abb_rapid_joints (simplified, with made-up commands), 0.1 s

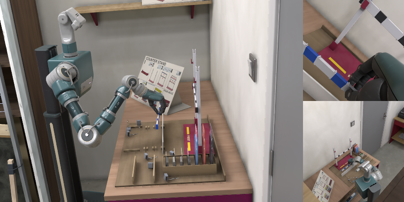R joints 37 26 -29 121 35 -91 21, 528 -48 158, 12 7 -99, 89 42 14, 0, tips 16 40 124, 21 57 125, 4 54 125, -13 51 121, -27 53 109. Torso joints 664. Base. Camera 1059 -1730 903, -30 88 -36, 95 29 -8
MoveAbsJ [37.3,26.1,-28.9,121.3,34.7,-91.5,21.4], v10, fine, tool0;
g_MoveTo 0.3;
Set_thumb [15.5,40.3,124.4];
Set_index [20.5,57.1,125.2];
Set_middle [4.1,54.1,125.0];
Set_ring [-13.0,50.7,121.2];
Set_little [-27.2,53.2,109.4];
Set_torso [664.0];
Set_base [0.0,0.0,0.0];

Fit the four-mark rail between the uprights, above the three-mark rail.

MoveAbsJ [46.0,23.7,-27.8,116.6,38.2,-96.3,21.1], v400, fine, tool0;
g_MoveTo 0.0;
Set_thumb [16.6,60.2,116.3];
Set_index [20.2,47.2,121.5];
Set_middle [4.3,49.7,123.0];
Set_ring [-11.7,48.0,120.3];
Set_little [-27.2,53.9,109.4];
